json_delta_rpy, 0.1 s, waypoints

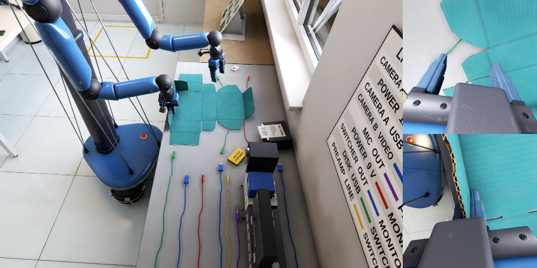R 405 3 757, 1 21 -98, 96 27 7, 7. L 573 275 835, 12 6 -99, -24 -97 -8, 75. Base. Camera 860 -898 1720, -20 63 -75, 95 32 1

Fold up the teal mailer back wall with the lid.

{"right": {"position": {"x": -4.1, "y": -2.4, "z": -6.0}, "rotation": {"roll": 0.3, "pitch": 1.3, "yaw": -0.7}, "grip": 0.00}, "left": {"position": {"x": -80.6, "y": 4.6, "z": -10.0}, "rotation": {"roll": -3.5, "pitch": 6.4, "yaw": 25.9}, "grip": 0.84}, "base": {"forward": -0.2, "left": 0.1, "turn_left": 0.0}}
